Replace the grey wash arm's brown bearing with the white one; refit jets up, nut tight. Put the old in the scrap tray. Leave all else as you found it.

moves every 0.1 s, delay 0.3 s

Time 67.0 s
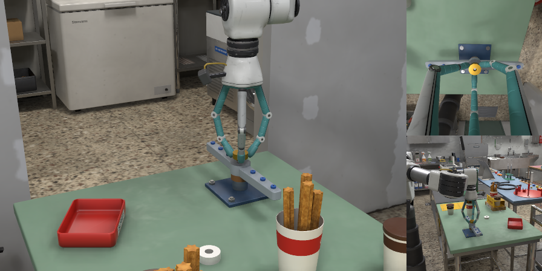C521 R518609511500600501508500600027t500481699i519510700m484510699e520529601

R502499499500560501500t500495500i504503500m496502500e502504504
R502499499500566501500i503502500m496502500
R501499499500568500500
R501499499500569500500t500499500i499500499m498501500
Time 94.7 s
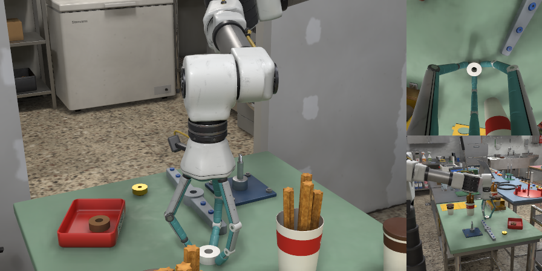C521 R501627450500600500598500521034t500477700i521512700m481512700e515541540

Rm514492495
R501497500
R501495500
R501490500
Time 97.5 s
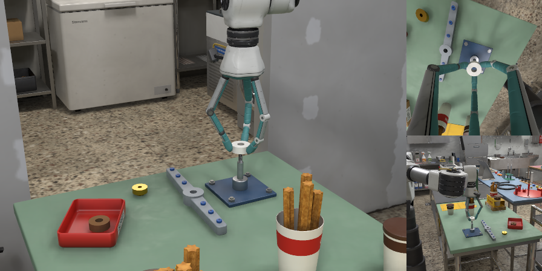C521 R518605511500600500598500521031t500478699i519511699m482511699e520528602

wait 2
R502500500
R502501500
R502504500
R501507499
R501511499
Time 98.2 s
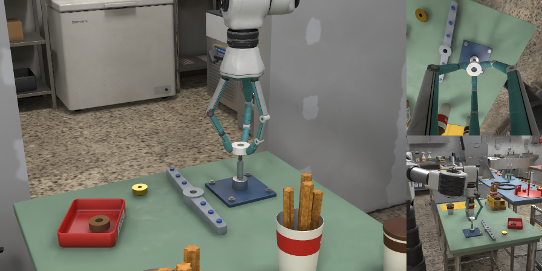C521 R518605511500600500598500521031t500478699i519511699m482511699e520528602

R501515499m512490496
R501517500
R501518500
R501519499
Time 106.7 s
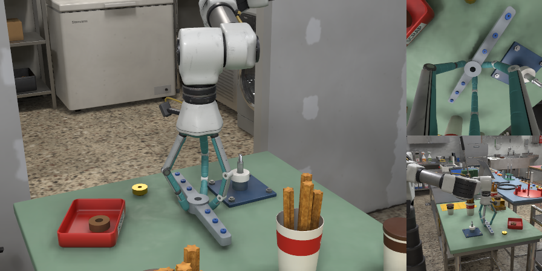C521 R497623488500600500593500538037t500471699i520513698m482512698e514537577

R531462532500497499500e507479537
R535467536500497499500t500517496i493486496
R535474537
R533482534501498500500m505489497
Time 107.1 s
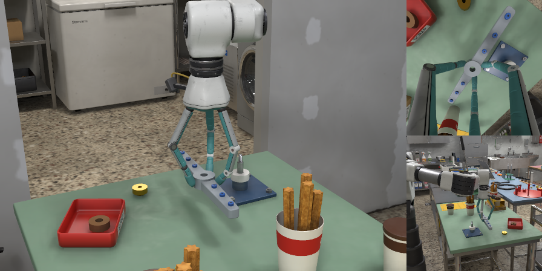C521 R502612493499600500592501539037t500470699i520512698m482511698e514532583

R528490528501498500500
R522497521
R514503512i494486497m504488498
R507506506
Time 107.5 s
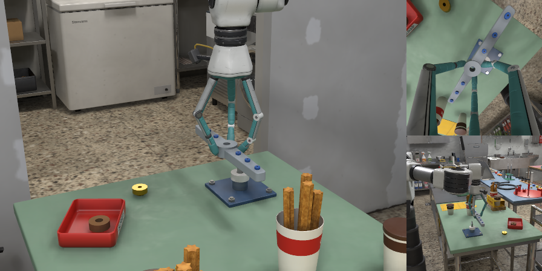C521 R513602505500600499591501542037t500470699i520512698m482511698e518526597

R503506501
R501505499
hold
hold
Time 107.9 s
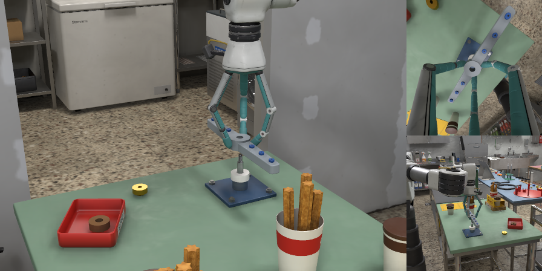C521 R519603511500600500590500543037t500470699i520512699m482511699e520527602

R502499499
hold
hold
hold
R502500500
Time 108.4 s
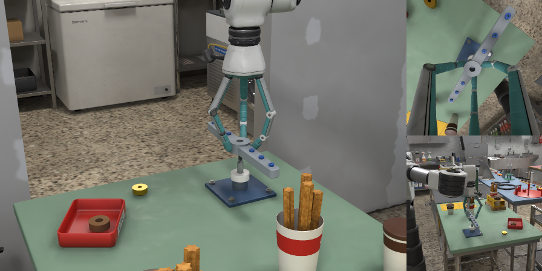C521 R519604511500600500590500543037t500470699i520512699m482511699e520528602

R503501500
R503504500
R502507499
R501511499
R501514499499500500500
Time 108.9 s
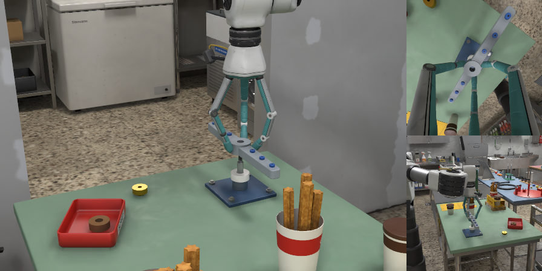C521 R519605511500600500590500543037t500470699i520512699m482511699e521528602

R501516499
R502517500
R502517500
R502515499
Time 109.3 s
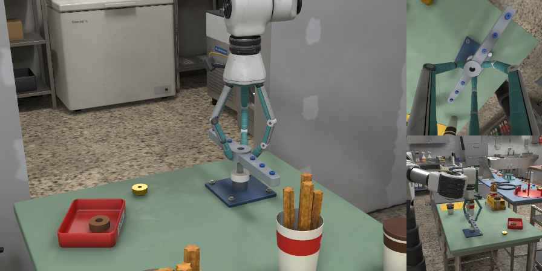C521 R519609511500600500590500543037t500470699i520512699m482511699e521530602

R501509499
R501504499
hold
hold
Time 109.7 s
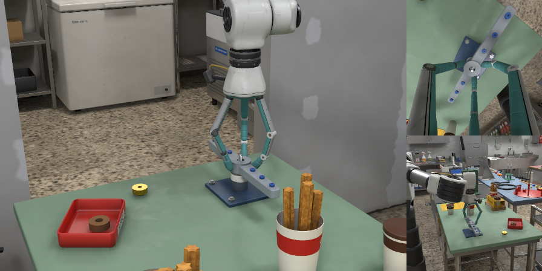C521 R519615511500600499590500543037t500470699i520511699m482510699e522533603

Rt500513497i495491498m503492498
R501498499500499500500t500505499i498497499m501497499
R501494499t500499500i501500500m499500500
R501488499500500500500t500499500i501500500m499501500
R501481499t500499500i502500500m498501500e499486502
R501475500t500498500i503501500m497501500e500484504
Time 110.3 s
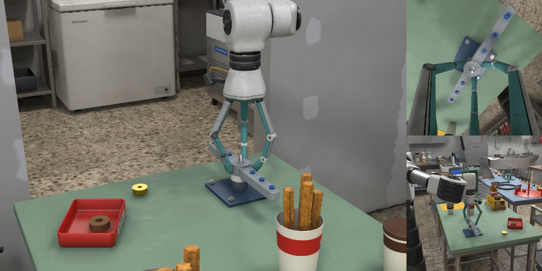C521 R519616511500600499590500543038t500469699i520512699m482511699e522534603

R502474500t500496500i504502500m496502500
R501474499t500498500i506503500m493504500
R496477499501499500500t500501500m493504500
R488479499501497500500i503502500
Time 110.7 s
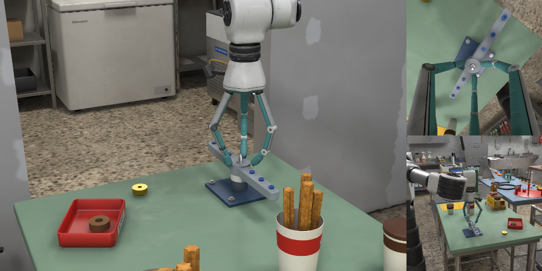C521 R519611511500600499590500543043t500467699i523513699m479512699e521531603

R474484498501492500500
R460490497500488500500
R447497497500484500500
R438503497500482500500
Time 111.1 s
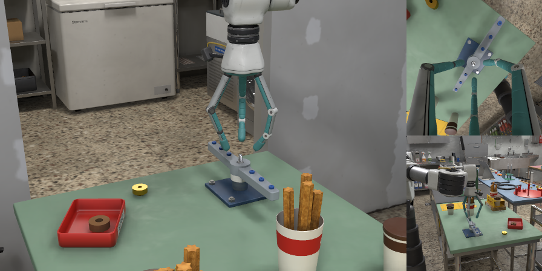C521 R518603511500600500590500544053t500466699i528516699m472517699e521526603

R434509497500481500500i500500501m500500501
R434513497500481501500e493503483
R436519497500480501500e492506479
R439523497500480502500e492507477
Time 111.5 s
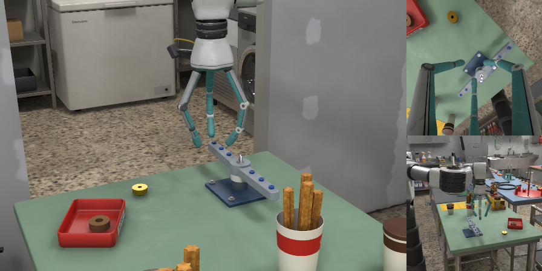C521 R501601511501600500581499559054t500466699i529516699m471517699e519525600

R448528497500482501500e493510477
R460530498499486501500
R476527498499491501500
R488522499
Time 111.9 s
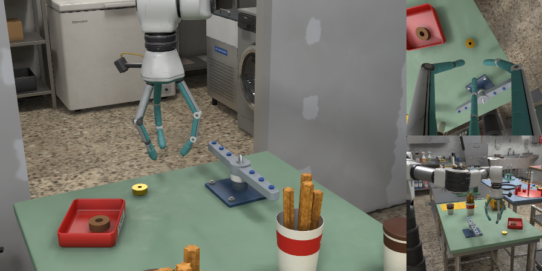C521 R478607510501600500565499576054t500466699i529517700m471517700e516527592

R497514499
R500508500
hold
hold
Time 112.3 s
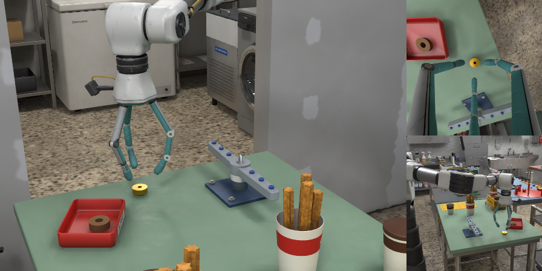C521 R467617509501600499554500584054t500466699i529517700m471517700e515531586

hold
R502507500501500501500t500502500i497498500m503498500
R502515500t500505500i495497500m505497500
R502521500
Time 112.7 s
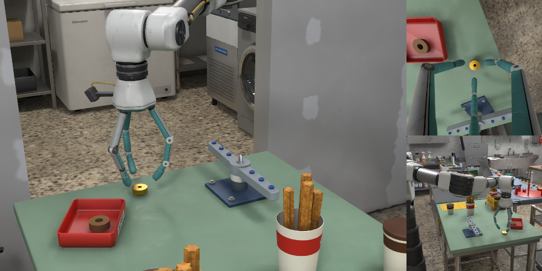C521 R466619509501600499554500584054t500466699i529517700m471517700e515532586

R501519500t500501500m502499499
R501512500t500505499i493496498m507496498
Rt500502500i499500500m500499500
Rt500504499i495497498m505497499
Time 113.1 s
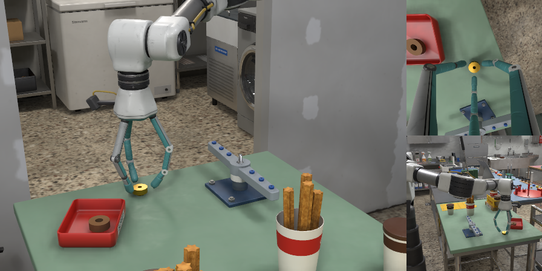C521 R466625510500600500554500584044t500471699i524514700m476514700e515534586

Rt500499501i503502501m497502501
R501499499
Rt500501501i500500501m501500501
Rt500505500i496498500m504498500
Rt500505500i496497500m504497500
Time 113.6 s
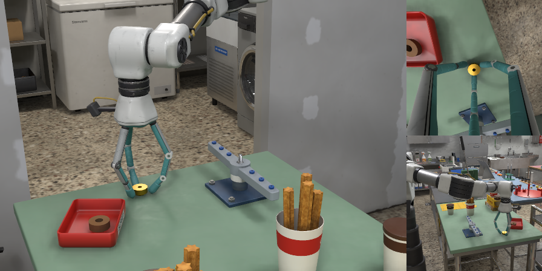C521 R466627510500600500554500584035t500474699i520511698m480512699e515536585

Rt500505500i496498500m504497500
Rt500505500i496498500m504498500
Rt500505500i499500500m504498500
Rt500503499i496497499m504498499
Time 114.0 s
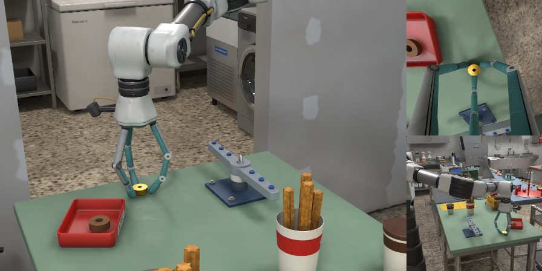C521 R466627510500600500554500584031t500478700i519511699m481511699e515536585

Rt500507497i490494496m510494496
Rt500509496i486492495m512492495
Rt500509497
R502498499i488494496
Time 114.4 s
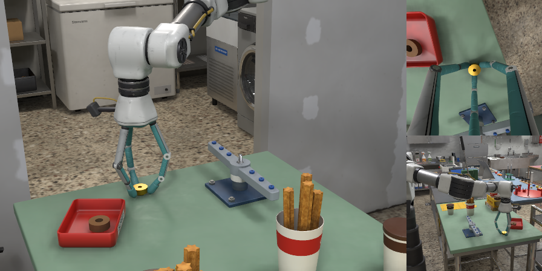C521 R466627510500600500554500584027t500480700i518510700m483510700e515536585

R502495499t500508498
R501492499
R501488499
R502484500
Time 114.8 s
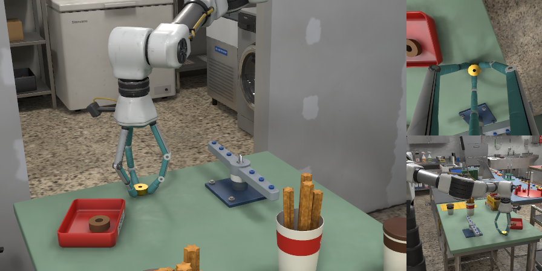C521 R466627510500600500554500584026t500481699i517510699m483510699e515536585

R508477500500498500500
R515470500500495500500t500509497i487493495m514492495
R530465500500490500500t500510497i486493495
R544464500500485500500e505482522
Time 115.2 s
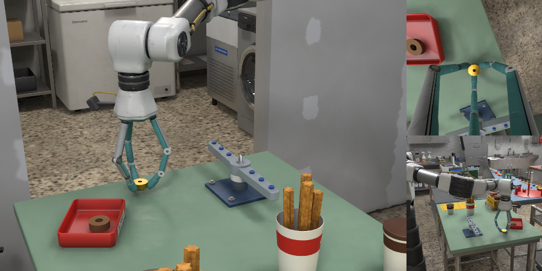C521 R466623510500600500554500584026t500481699i517510699m483510699e515534586

R556467501501482500500e507484525
R562470501501481500500e507484523
R566476502501481500500
R567479501500481499500
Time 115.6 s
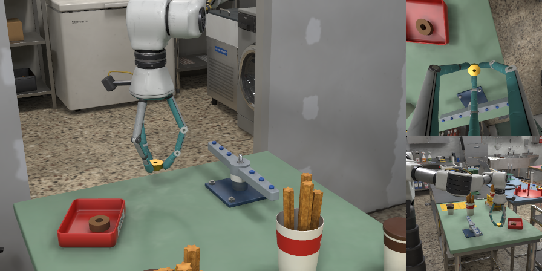C521 R477612510499600500543500590025t500481699i516510699m483510699e516530591

R567484501500482499500
R562488501500483499500
R552494500501487499500
R540500500501491499500
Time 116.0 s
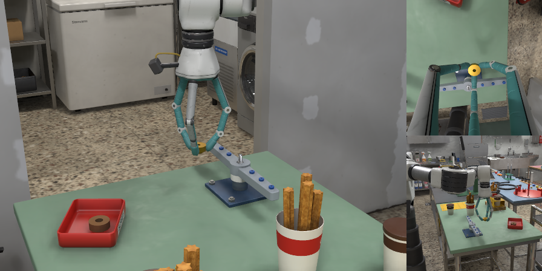C521 R499604511499600500521500598025t500481699i516510699m483510699e519525599

R525505500
R513508499500498499500
R505507499
R503505499
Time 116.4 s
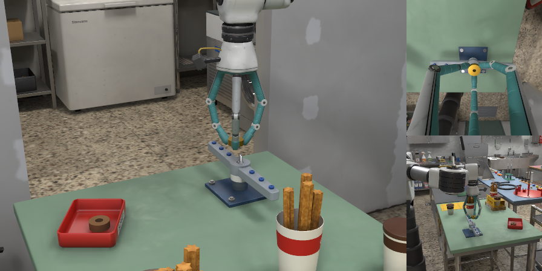C521 R516603511499600500506500600025t500481699i516510699m483510699e520525601

hold
hold
hold
R499500500
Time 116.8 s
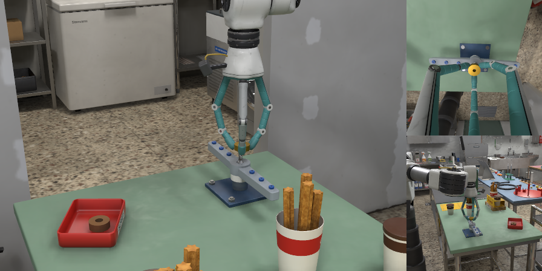C521 R518605511500600500505500600025t500481699i516510699m483510699e520527601

R498501501t500509498m515492495
R498502501
R499502500
R500504500
R501506499
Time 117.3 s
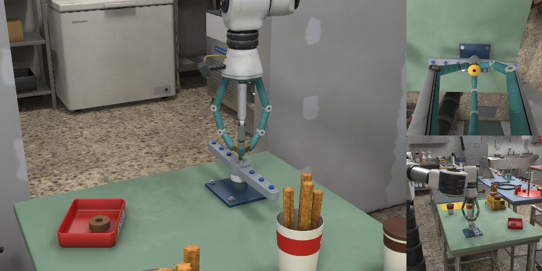C521 R518606511500600500505500600025t500481699i516510699m483510699e520527602

R501508499
R501508499
hold
R501502499
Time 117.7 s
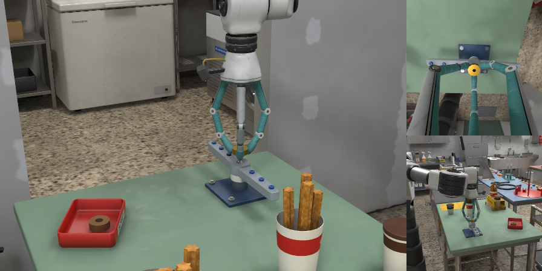C521 R517608511500600500505500600025t500481699i516510699m483510699e520528602

hold
hold
R502500499500508500500e501498503
R503500499500518500500
R503500499500538500500i487495496m515492494
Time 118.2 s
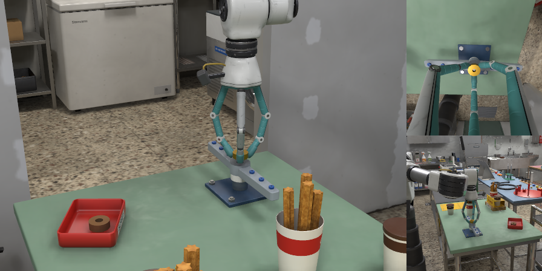C521 R517610511500600500505500600025t500481699i516509699m483510699e520529602

R503500499500554500500
R503500499500566500500
R503500499500571500500i485496496m513490495
R503500499500572500500e502505503
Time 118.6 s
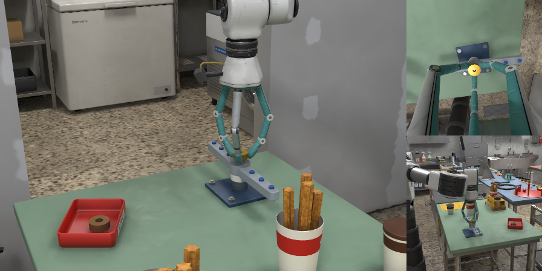C521 R518610511500600500532500595025t500481699i517509699m484510699e520529602

R503500499500572500500
R503500499500572500500i484496496
R502500498500572500500
R502500498500572500500
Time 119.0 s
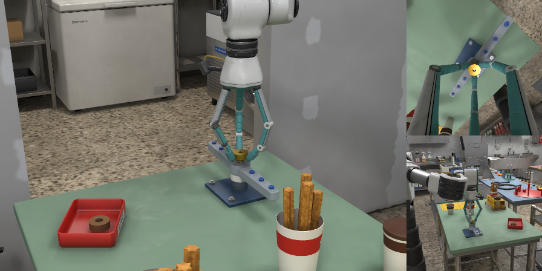C521 R518610511500600500592500539025t500481699i518509699m484510699e521532602

R502500498500571500500
R502500498500571500500
R502500498499572500500i484497496e503506502
R502500499499572500500
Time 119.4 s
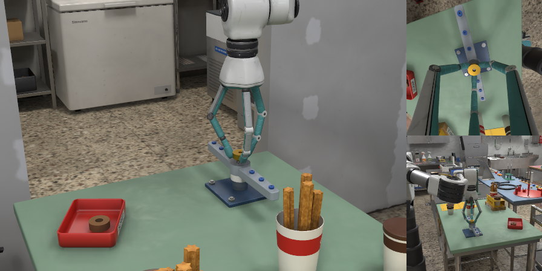C521 R518610511500600500590500456025t500481699i517509699m484509699e521534602

R502499499500572500500
R502499498500572500500
R501500498500572500500
R501500499500572500500
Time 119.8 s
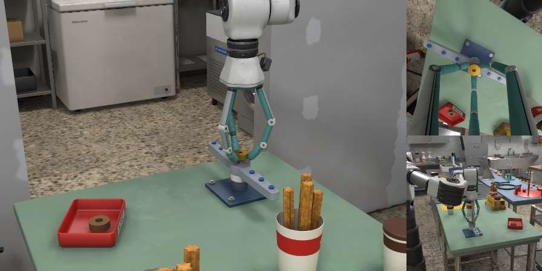C521 R518610511500600500526500403025t500481699i516509699m483509699e522537602

R501499499499572500500t500510497i487496496m516493495e504507504
R501499499500572500500
R502499499500571500500
R502500499500571500500
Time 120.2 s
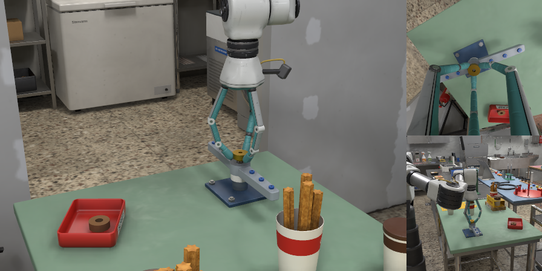C521 R518610511500600500443500418025t500481699i515510699m482509699e523540602

R502500499500572500500
R502499499500572500500e504508503
R501499499500572500500
R501499499500572500500t500508498m515490494
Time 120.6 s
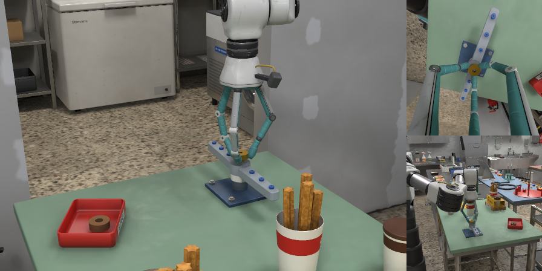C521 R518610511500600500401500489025t500482699i516510699m483510699e523543601

R502499499500568500500
R502499500500548500500
hold
hold
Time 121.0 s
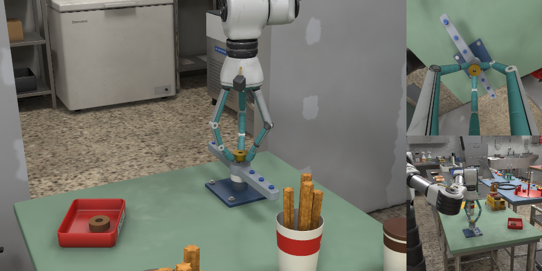C521 R518610511500600500427500568025t500482699i516511699m483510699e524547601

hold
R502499499500500500500
hold
Rt500506498i489496497m511493496
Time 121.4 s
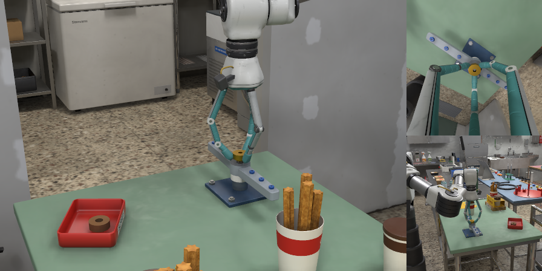C521 R518610511500600500452500588025t500482699i517510699m484510699e525549601

R502499499500496500500t500502500i496499499m504497499
R502498499500490500500t500499500i501500500m499500500
R502498499500477500500t500499500i501501500m499501500e499493504
R502498500500464500500t500498500i501500500m499501500
R501499500500448501500t500498500i502501500m498501500
R501498500500436501500t500495500i504502500m496502500
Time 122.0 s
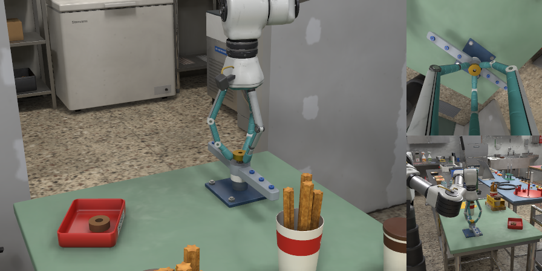C521 R518610511500600500448500586028t500481699i518511699m482511699e525549601

R501499499500429500500t500495500
R501499499501426500500e498488503
R501499499501426500500i501500500
R501499499500425500500
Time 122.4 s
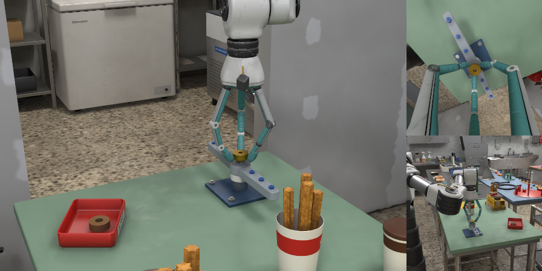C521 R518609511500600500411500546034t500478699i520513700m480512699e524546602

R501499499500425500500
R501499500500425500500e499489504
R501499500500426500500
R501499499500426500500
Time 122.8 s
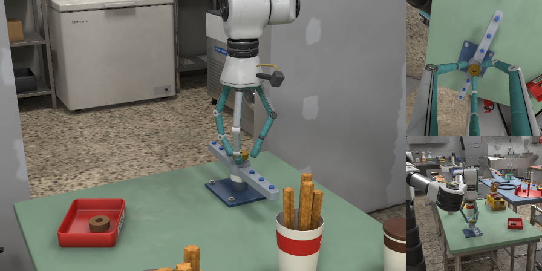C521 R518609511500600500408500460040t500474699i523513700m478513699e523543602

R502499499500425500500
R501499499500425501500
R501498499500425501500e499489503
R501498499500425500500
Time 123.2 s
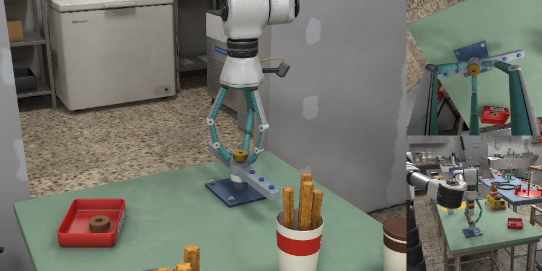C521 R518610511500600500473500404040t500474699i523513700m478513699e522539602

R501499499501425500500
R502499499501425500500
R502499499500426501500
R502499499500426500500e500491504
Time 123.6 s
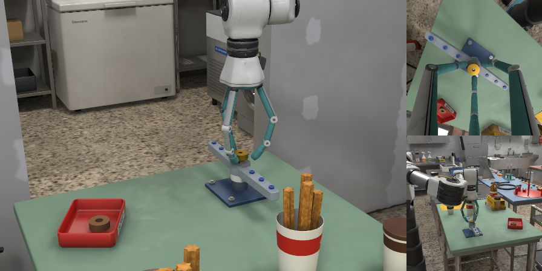C521 R518609511500600500559500419040t500474699i523513700m478513699e522536602

R501499500500425500500
R501499500500425500500
R501499499500425500500
R502499499500425500500e500491504
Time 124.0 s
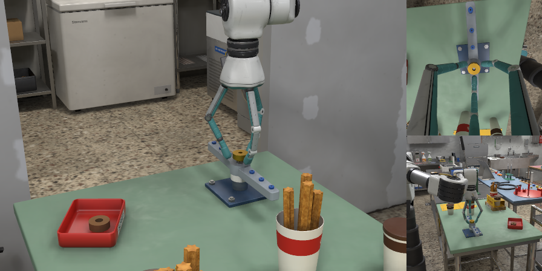C521 R518609511500600500600500495040t500474699i523513700m478513699e521534602

R501499499500425501500
R501498499500429501500
R501499499500450500500
R501498499500474500500
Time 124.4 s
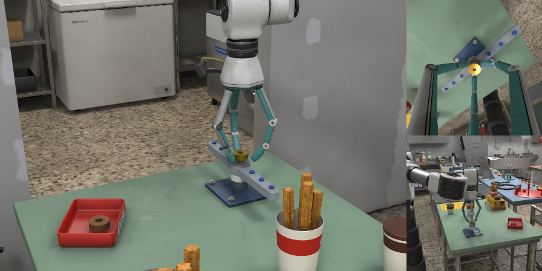C521 R518610511500600500566500575040t500474699i523513700m478513699e521531602

hold
hold
hold
Rt500502500i498498500m502498500
